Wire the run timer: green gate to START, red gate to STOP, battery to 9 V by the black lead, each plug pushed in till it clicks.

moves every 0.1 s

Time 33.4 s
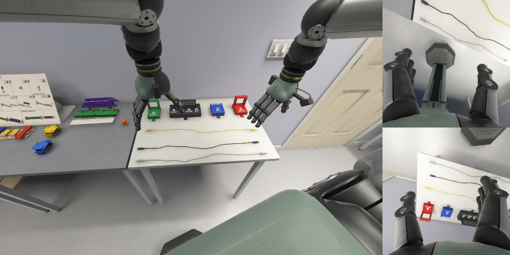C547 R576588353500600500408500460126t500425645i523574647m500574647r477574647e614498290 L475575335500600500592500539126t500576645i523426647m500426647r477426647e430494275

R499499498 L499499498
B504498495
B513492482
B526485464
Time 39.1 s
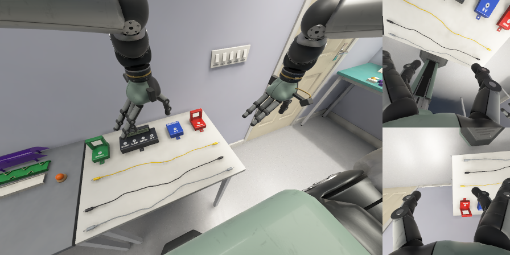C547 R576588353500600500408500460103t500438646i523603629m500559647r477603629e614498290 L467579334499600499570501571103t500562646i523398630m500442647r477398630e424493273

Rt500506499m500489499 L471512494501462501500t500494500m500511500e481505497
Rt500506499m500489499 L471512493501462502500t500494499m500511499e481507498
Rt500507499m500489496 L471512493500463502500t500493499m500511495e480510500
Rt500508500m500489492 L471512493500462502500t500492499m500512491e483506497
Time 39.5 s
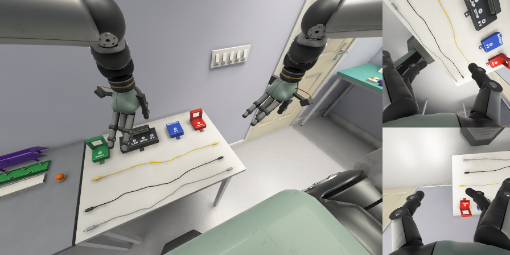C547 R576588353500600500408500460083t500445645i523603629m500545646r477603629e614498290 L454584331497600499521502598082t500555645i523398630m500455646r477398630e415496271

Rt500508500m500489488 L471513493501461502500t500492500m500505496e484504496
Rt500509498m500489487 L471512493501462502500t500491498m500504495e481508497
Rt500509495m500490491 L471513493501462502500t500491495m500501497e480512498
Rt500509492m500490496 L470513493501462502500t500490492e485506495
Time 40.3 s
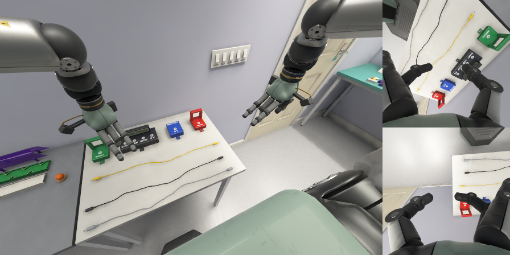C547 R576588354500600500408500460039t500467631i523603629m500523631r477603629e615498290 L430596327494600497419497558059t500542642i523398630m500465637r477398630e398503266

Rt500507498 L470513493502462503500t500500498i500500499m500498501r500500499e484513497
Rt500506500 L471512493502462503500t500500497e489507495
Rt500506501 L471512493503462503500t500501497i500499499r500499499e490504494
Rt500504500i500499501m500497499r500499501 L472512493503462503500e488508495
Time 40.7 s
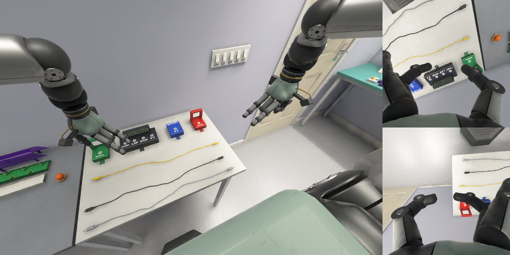C547 R576588353500600500408500460029t500474629i523603629m500521631r477603629e615498290 L417602324492600496400492504058t500539637i523398629m500464637r477398629e392506263

Rt500499500i500499500m500500499r500499500 L471513493503462503500e486513496
Rt500502500m500501500 L471514493503462503500e485515496
Rr500500499 L472515494503462503500e486515496
L474517494503463503500e487516497
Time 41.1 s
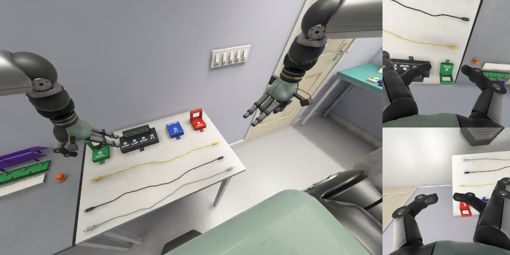C547 R576588354500600500408500460027t500476629i523599633m500521630r477599633e615498290 L405608322491599495415490448058t500539636i523397629m500463637r477397629e386512261

Ri500502498r500502498 L475519493504463503500e487517497
L476520493504462504500e488517498
Ri500505496 L478522494504462504500e490519500
Rr500502498 L480524495504462503500e491520501
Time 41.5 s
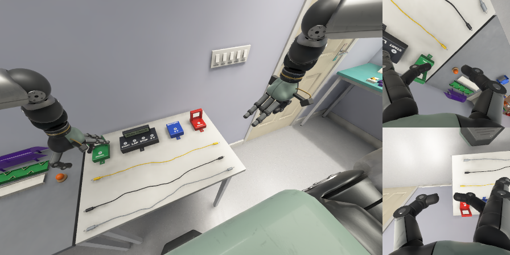C547 R576588354500600500408500460026t500477629i523597634m500521631r477597634e615498290 L395617320489599495458490410058t500539636i523397629m500463637r477397629e381519260

L483526495504462503500e492521502
L485528496504464504500e493522503
L487531496504468504500e494522503
L489534496504474503500e495522503
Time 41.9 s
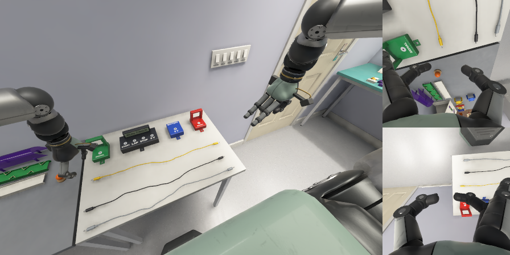C547 R576588354500600500408500460026t500477629i523601630m500521631r477596635e615498290 L388630319488599493511495401058t500539636i523397629m500463637r477397629e377529260

L492535497502487502500
L494533497
L497527498
L499521498
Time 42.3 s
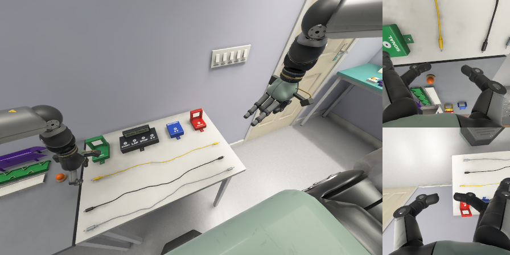C547 R576588353500600500408500460026t500477629i523602630m500521631r477596635e615498290 L385644318487599493523496403058t500539636i523397629m500463637r477397629e376537262

L500515498
L500510499
hold
hold
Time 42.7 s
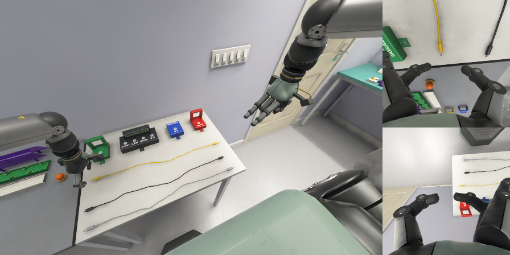C547 R576588353500600500408500460026t500477629i523602630m500521631r477596635e615498290 L385649318487599493523496403058t500539636i523397629m500463637r477397629e377540263

hold
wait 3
R500498498 L499499498
R500498497
hold
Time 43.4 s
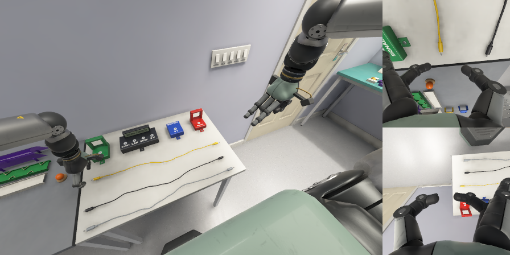C547 R576588353500600500408500460026t500477629i523602630m500521631r477596635e615498290 L385649318487599493523496403058t500539636i523397629m500463637r477397629e376540263

hold
hold
L500499499
R501500499500501500500
R503501499500503501500
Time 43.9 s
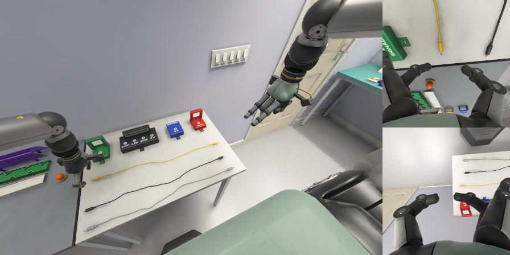C547 R577588353500600500408500461026t500477629i523602630m500521631r477596635e615498290 L385649318487599493523496403058t500539636i523397629m500463637r477397629e376540263

R506504500501506502500
R509506500501510503500
R512509500501513504500
R513512501501515505500
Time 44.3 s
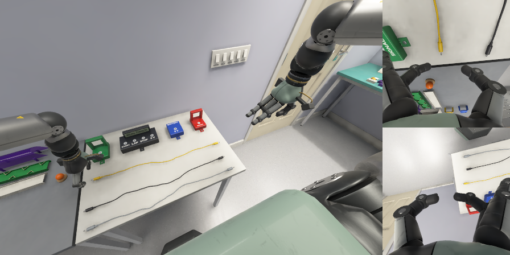C547 R581592354495600502403495476026t500477629i523602630m500521631r477596635e620503288 L385649318487599493523496403058t500539636i523397629m500463637r477397629e376540263

R513516501500517505500
R512520501499519506500
R510524501499520506500
R508529500498521507500e516532500
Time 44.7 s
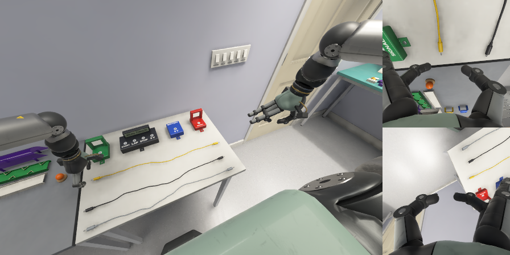C547 R586602355486599503401486506026t500477629i523602630m500521631r477596635e627513286 L385649318487599493523496403058t500539636i523397629m500463637r477397629e376540263

R504533500497522507500e516538502
R498537500496522507500e514541505
R491540500494522507500e510543510
R485541501493521507500e506544514
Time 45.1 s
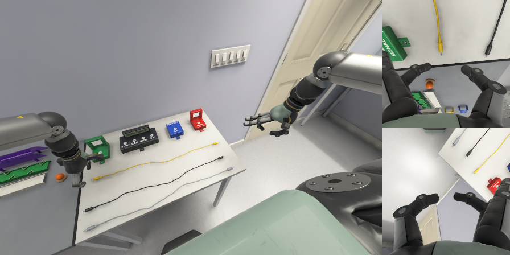C547 R584619356476597501411477540026t500477629i523602630m500521631r477596635e633530288 L385649318487599493523496403058t500539636i523397629m500463637r477397629e376540263

R478542501493520505500e502543517
R472541502492518504500e498543522
R467539501492517503500e492541526
R462537502492515501500
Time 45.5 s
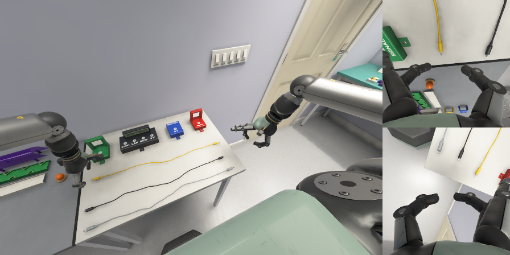C547 R572638357470595497427479565026t500477629i523602630m500521631r477596635e632548297 L385649318487599493523496403058t500539636i523397629m500463637r477397629e376540263

R459535502493514499500e483533532
R459531502493512498500e479526533 Le500503501
R460525504495511496500e475519535
R462520506497510494500e473514534
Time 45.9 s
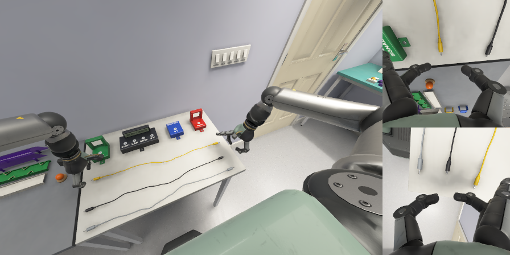C547 R554651358473596493439489579026t500477629i523602630m500521631r477596635e623560310 L385649318487599493523496403058t500539636i523397629m500463637r477397629e376541263

R465517506498508493500e471508533
R470513507500508492500e469502533
R475509509502507490500e469498530
R480505511503507490500e468496528
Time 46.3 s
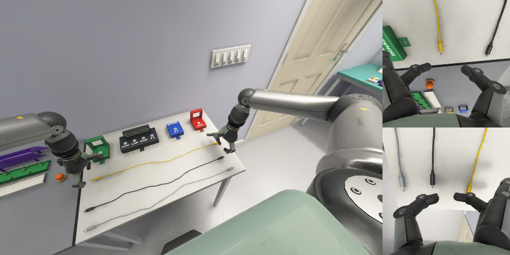C547 R542657363485599495448496585026t500477629i523602630m500521631r477596635e610562324 L385649318487599493523496403058t500539636i523397629m500463637r477397629e376541263

R484502513505507491500e470491525
R488500515506506491500e471488522
R492497515507505491500e473487519
R495495515507505492500e477486515
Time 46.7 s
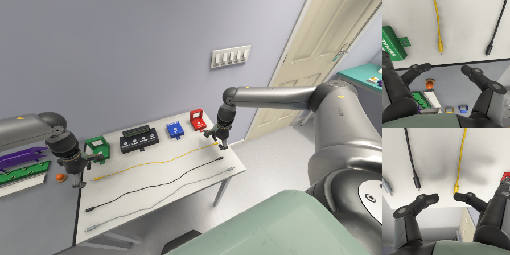C547 R538657370498600505456495589026t500477629i523602630m500521631r477596635e599557333 L385649318487599493523496403058t500539636i523397629m500463637r477397629e376541262

R497494514506504493500e479488513 Le501503502
R498493513506504494500e481488511
R499494511506503495500e485491508
R500495508504502496500e489493505
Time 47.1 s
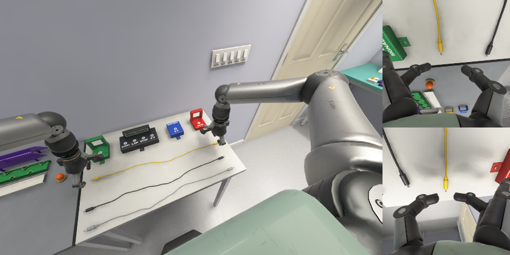C547 R537654376507599513460491591026t500477629i523602630m500521631r477596635e592552337 L385649318487599493523496403058t500539636i523397629m500463637r477397629e376541262

R500496505503501498500e491493504
R501498502e496498502
R501498500
hold
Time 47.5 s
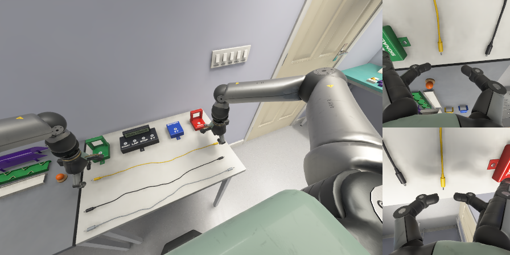C547 R537654377508599515460490591026t500477629i523602630m500521631r477596635e590550337 L385649318487599493523496403058t500539636i523397629m500463637r477397629e376541262

hold
L501500499t500501501m500499501
L505508499501497500500
L510517499501494499500
L512522499500493499500
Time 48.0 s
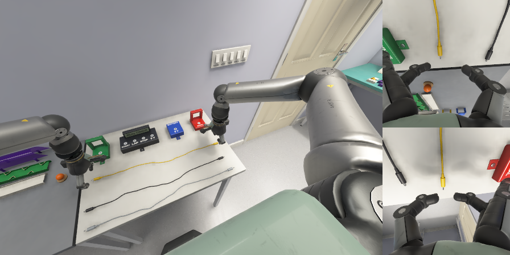C547 R537654377508599515460490591026t500477629i523602630m500521631r477596635e590550338 L388653318488599493527497404060t500540637i523397629m500462638r477397629e376544264

L511523499500493500500
L508522499501495500500
L503519499
L500513498500500500500
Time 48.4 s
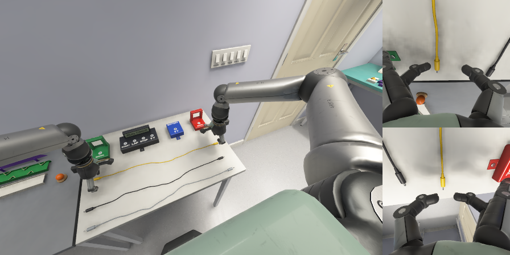C547 R537654377508599515460490591026t500477629i523602630m500521631r477596635e590550337 L391663318489599493534497406060t500540637i523397629m500462638r477397629e378550266

L500509498
L500505498
L500502497
L501501495
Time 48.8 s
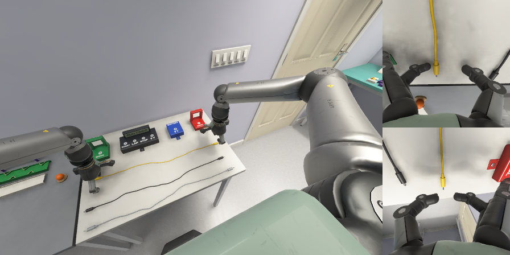C547 R537654377508599515460490591026t500477629i523602630m500521631r477596635e590550337 L391665318488599493534497406060t500540637i523397629m500462638r477397629e378552267

R499499499 L502500493m500500501
L503500491
L503500490
L502501490m500502501
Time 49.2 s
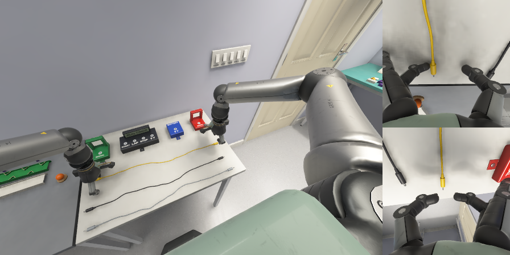C547 R537654377508599515460490591026t500477629i523602630m500521631r477596635e590550337 L392665315488599493534497406062t500540637i523397629m500460638r477397629e377552265

L502500490
L502500491m500503501
R500499499 L502500493
hold
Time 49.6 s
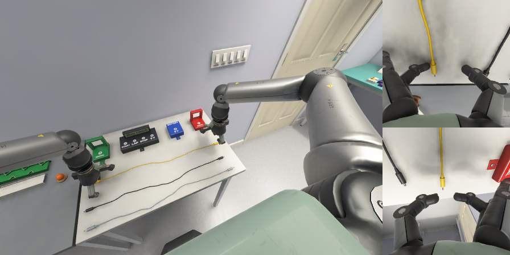C547 R537654377508599515460490591026t500477629i523602630m500521631r477596635e590550338 L393665313488599493534497406061t500540637i523397629m500461639r477397629e376552263

hold
Lm500503500
hold
hold
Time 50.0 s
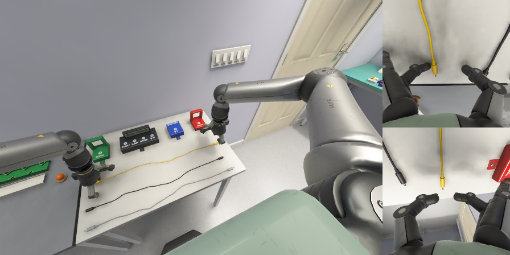C547 R537654377508599515460490591026t500477629i523602630m500521631r477596635e590550337 L393665312488599493534497406060t500540637i523397629m500462639r477397629e376552263

L500497497
L500493498t500499498m500502498
L499491500501499500500t500495494m500504494
L498492501502498501500t500492492m500507492
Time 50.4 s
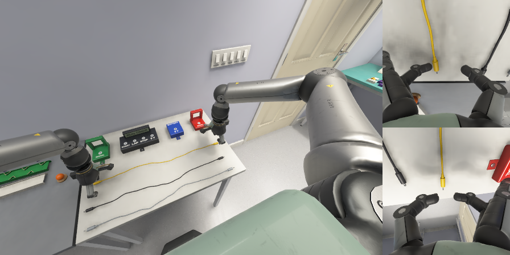C547 R537654377508599515460490591026t500477629i523602630m500521631r477596635e590550337 L393662312488599494535498406053t500537634i523397629m500466635r477397629e375551262

L496493503503497502500t500490494m500509494
L494494505505496502500t500492497m500510497
L493495505506496503500t500494499m500506499
L493495505506496503500t500496500m500506500
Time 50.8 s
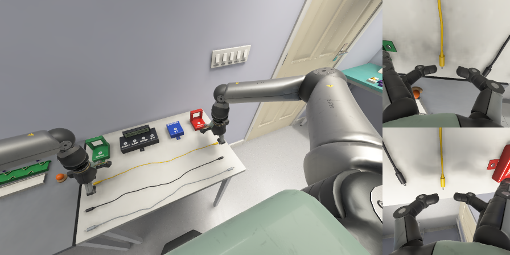C547 R537654377508599515460490591026t500477629i523602630m500521631r477596635e590550337 L390660315485599500540506408034t500528628i523397629m500476631r477397629e374550260

L495496504505496502500t500496500
L497498503503497501500t500496500m500501499
L499499501t500494499i500502502m500504498r500502502
Lt500500501i500500501m500501500r500500501
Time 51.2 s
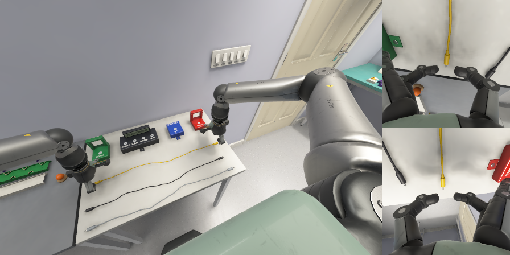C547 R537654377508599515460490591026t500477629i523602630m500521631r477596635e590550337 L389660316483599503543510410027t500523628i523398629m500479630r477398629e373549259

Lt500499500
Lt500498499i500502501m500505498r500502501
R500500499500501500500 Lt500499500i500500499m500499500r500500499
R498506498500502500500 L500504500i500498498m500499500r500498498
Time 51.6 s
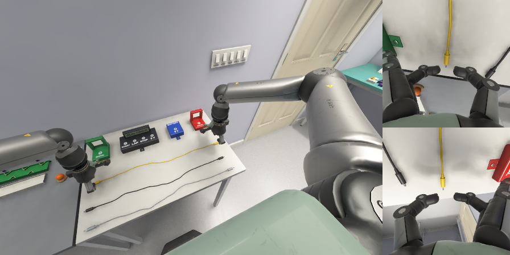C547 R537655377508599515461490592026t500477629i523602630m500521631r477596635e590550338 L389660316483599503543510410024t500522628i523401633m500481629r477401633e373549259

R496513497500503500500 L501509501501500501500i500498498r500498498
R495519497500503499500 L502512501
R494522497500503500500 L502514501i500497498r500497498
R494522497501503500500 L502514501i500497498r500497498
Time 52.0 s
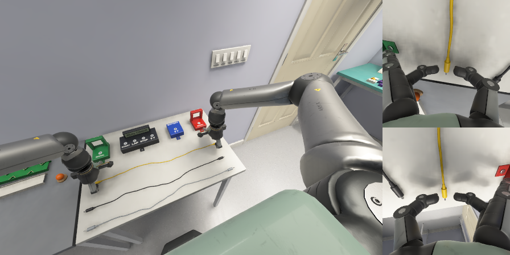C547 R535663376510599514465490593026t500477629i523602630m500521631r477596635e586555339 L389665317483598503543511410026t500523629i523401632m500479630r477401632e374553261

R495522497501503500500 L502514501i500496496r500496496
R497519497 L501512500501501500500
R499515499t500501500m500498500r500507494 L500511499t500500501i500498498m500501500r500498498
R499510500t500504501m500495500 L500507500t500498503m500504501
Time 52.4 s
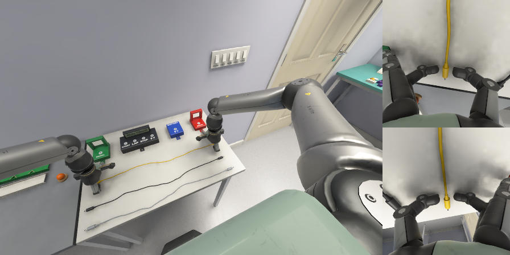C547 R534670377510598514467490594024t500479626i523602630m500521631r477597634e583559342 L389668319483598504542511410023t500520625i523401633m500479630r477401633e374556263

R499506501t500502502 L500504501
R498503501t500501503m500495500 Lt500499503m500505500
Rt500501503m500495500 L500503501t500499503m500505500
R499502500t500501503m500495500 Lt500499503m500505500
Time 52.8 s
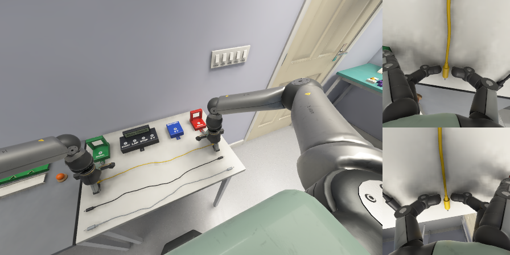C547 R534669376510599514467490594016t500482626i523602630m500515630r477601631e583559341 L390668318483598504542511410016t500518626i523400632m500485630r477400632e375555263

R500501500t500501503m500495500 L500502500t500499503m500505500
Rt500502502m500495500 Lt500498503m500505500
Rt500503502m500495500 L500502501t500498502m500505500
R499501500m500495500 Lt500497502m500505500
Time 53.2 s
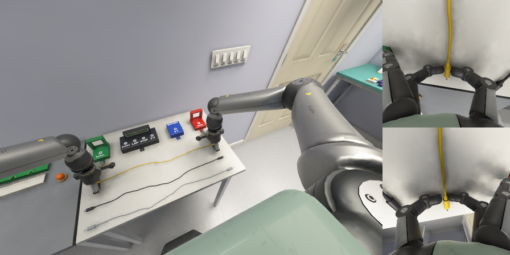C547 R534669376510598514467490594008t500484627i523602630m500509630r477601631e583559341 L390667318483598504542511410009t500517627i523400632m500490631r477400632e375555263

Rt500503502m500495500 L500502500t500500502m500501500
R500501500t500503501m500495500 L500501500t500495498i500499499m500510493r500499499
Rt500503501m500499500 Lt500489493i500501501m500521484r500501501
Rt500504498i500499500m500490494r500501499 Lt500482488i500504504m500528475r500505504
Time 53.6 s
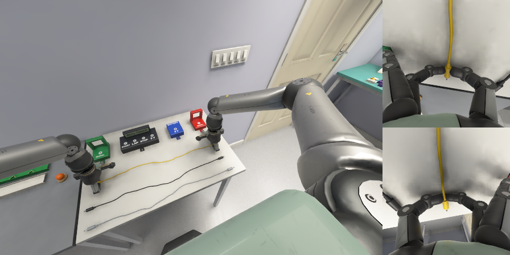C547 R534669376510598514467490594003t500486628i523602630m500506631r477601631e584559340 L390668318483598504542511410005t500515627i523402633m500492629r477401633e375555262

Rt500513493i500497502m500479484r500498502 Lt500483489i500506505m500526478r500506505
Rt500519487i500494505m500471473r500495504 L500501499t500482489i500507505m500527478r500507505
Rt500518488i500494505m500472475r500493506 L500502499i500506505m500527479r500506504
Rt500516490i500496503m500474479r500493506 Lr500505503
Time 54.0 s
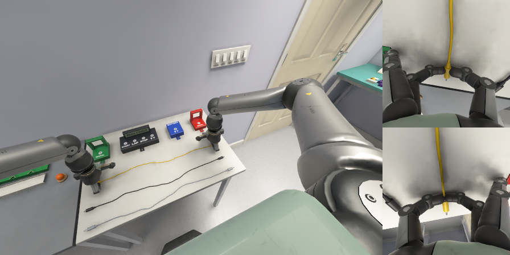C547 R534669376510598515467489594000t500488627i523593637m500504629r477595635e583559340 L390668318483598504542511410005t500514627i523407637m500492629r477409639e375555262

R500501500t500516490i500497502r500494505 Li500506504r500506504
Rm500475480 Lm500528478r500506504
Rt500514492i500498501m500478483r500498501
R501502499t500512493i500497502m500481486r500501499
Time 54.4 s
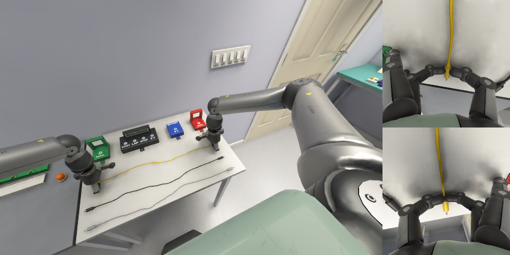C547 R533669376510598515467489594000t500488627i523592638m500504630r477590639e583559340 L390668318483598505542512410005t500514627i523409639m500492629r477415642e374555262

Rt500511494m500481487r500501499
Rr500499500
hold
R501501499i500499500r500497501 L500501499
R501494499t500512493m500480486r500497502 L500495499
